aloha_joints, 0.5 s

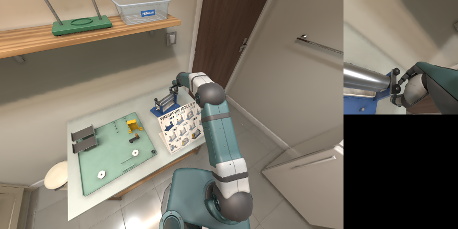R joints -24 53 68 22 -6, 723 309 161, 4 -6 -100, 87 49 1, 20, tips 15 23 125, 16 71 125, 7 44 72. Torso joints 660. Base. Camera 13 189 803, 59 13 -80, 21 -98 0
[-0.420, 0.923, 1.185, 0.378, -0.111, 0.20, 0.015, 0.023, 0.125, 0.016, 0.071, 0.125, 0.007, 0.044, 0.072, 0.660, 0.000, 0.000, 0.000]

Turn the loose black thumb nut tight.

[-0.459, 0.858, 1.386, 0.078, -0.799, 0.20, 0.015, 0.023, 0.125, 0.016, 0.072, 0.125, 0.007, 0.044, 0.073, 0.660, 0.000, 0.000, 0.000]
